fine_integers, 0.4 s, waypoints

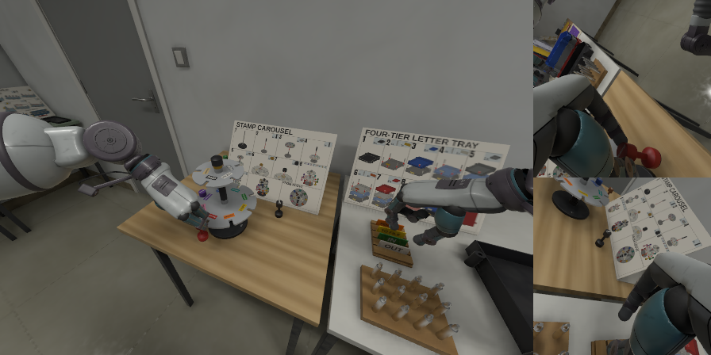R 621 -163 168, 10 -5 -99, 50 87 1, 16, tips 21 33 153, 23 83 154, 9 55 93. L 485 327 129, 33 -7 -94, 18 98 -1, 6, tips 21 -39 153, 24 -77 154, 9 -55 78. Base. Head 22 35. Camera 255 33 499, 76 31 -57, 38 -92 0
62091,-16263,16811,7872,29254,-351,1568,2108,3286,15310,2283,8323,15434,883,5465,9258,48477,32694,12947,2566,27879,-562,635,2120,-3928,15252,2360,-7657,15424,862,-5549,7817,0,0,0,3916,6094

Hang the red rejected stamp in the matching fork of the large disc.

62112,-16254,16799,7871,29260,-353,1564,2128,3275,15313,2278,8309,15430,877,5495,9188,50564,32541,12758,2561,27898,-611,0,2442,-6320,14457,2790,-5327,14593,861,-5552,7808,-7,-8,0,3916,6095
